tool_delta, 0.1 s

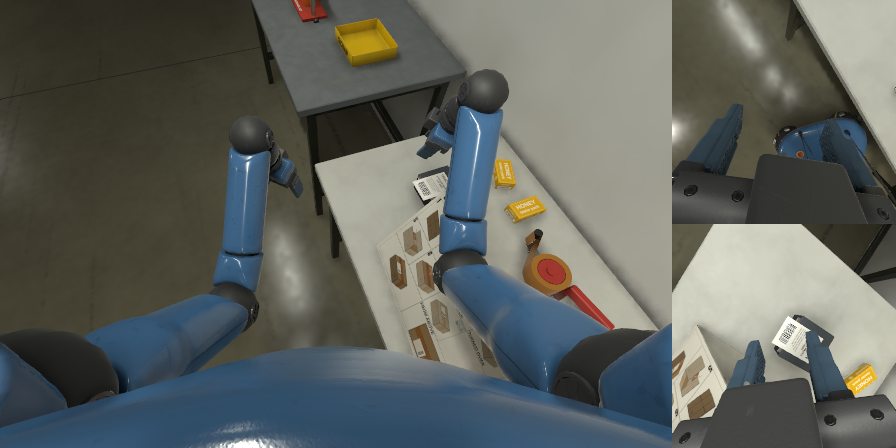R 223 563 526, -13 93 35, 44 -27 86, 44. L -134 640 462, 10 97 22, 90 1 -44, 80. Base. Head 0 61. Camera 1654, 0 88 48, 100 0 0

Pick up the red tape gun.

R459516469489502505509 L500501500500500500500 B500500500 E501500
